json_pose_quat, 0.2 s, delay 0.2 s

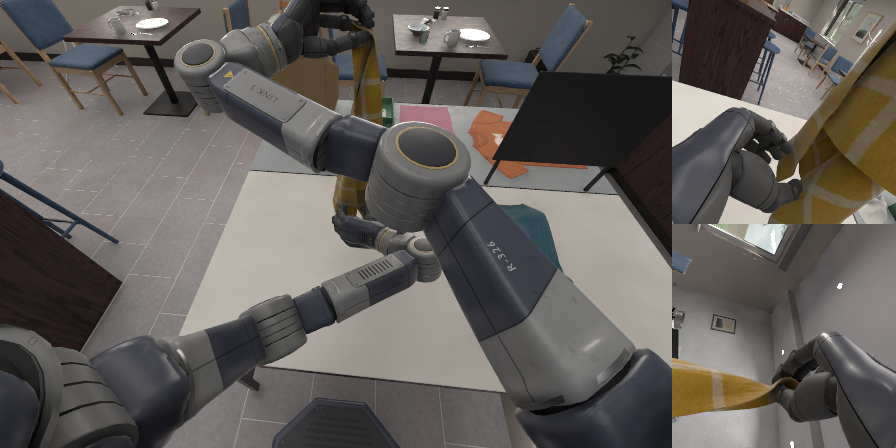R 602 7 1425, 6 -100 -8, 91 2 42, 0, tips 16 46 121, 22 57 125, 4 54 124, -13 51 121, -28 53 109. L 575 3 1047, 90 13 -42, 14 -99 0, 31, tips 15 -24 124, 21 -69 125, 4 -70 125, -12 -71 121, -28 -72 110. Base. Head 5 52. Camera 110 7 1584, 61 5 -79, 9 -100 0
{"right": {"position": [0.602, 0.007, 1.425], "rotation": [0.584, 0.606, 0.414, -0.347], "gripper": 0.000, "thumb": [0.016, 0.046, 0.121], "index": [0.022, 0.057, 0.125], "middle": [0.004, 0.054, 0.124], "ring": [-0.013, 0.051, 0.121], "little": [-0.028, 0.053, 0.109]}, "left": {"position": [0.575, 0.003, 1.047], "rotation": [0.038, -0.841, -0.060, -0.536], "gripper": 0.031, "thumb": [0.015, -0.024, 0.124], "index": [0.021, -0.069, 0.125], "middle": [0.004, -0.070, 0.125], "ring": [-0.012, -0.071, 0.121], "little": [-0.028, -0.072, 0.110]}, "base": [0.000, 0.000, 0.000], "head": [0.087, 0.907]}

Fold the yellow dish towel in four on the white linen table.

{"right": {"thumb": [0.018, 0.058, 0.116], "index": [0.020, 0.046, 0.121], "middle": [0.004, 0.050, 0.122], "little": [-0.027, 0.054, 0.109]}, "left": {"position": [0.580, 0.003, 1.047], "rotation": [0.049, -0.840, -0.078, -0.534], "gripper": 0.036, "thumb": [0.015, -0.022, 0.124], "index": [0.021, -0.072, 0.125], "middle": [0.004, -0.072, 0.125], "ring": [-0.012, -0.074, 0.121], "little": [-0.028, -0.075, 0.110]}}
